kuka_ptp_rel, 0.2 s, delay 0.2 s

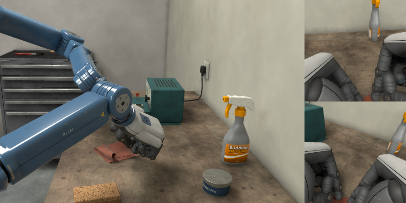R joints 43 28 -51 97 52 -63 40, 744 11 32, -21 40 -89, 94 32 -7, 0, tips 30 62 114, 25 67 176, 9 62 106, -14 57 94, -32 55 85. L joints 63 41 -88 112 25 -67 118, 735 60 18, 15 -46 -88, -91 -41 6, 0, tips 30 -63 114, 25 -67 176, 9 -62 106, -14 -57 94, -31 -55 85. Torso joints 468. Camera 762 -856 469, 3 95 -30, 100 -2 4

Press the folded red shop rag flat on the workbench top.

R: SET_index({index_x 1.0, index_y -1.8, index_z 0.1})
L: PTP_REL {A1 -0.08, A2 0.06, A3 -0.01, A4 0.03, A5 -0.09, A6 0.05, A7 0.02}
L: SET_index({index_x -0.9, index_y -3.6, index_z 1.3})
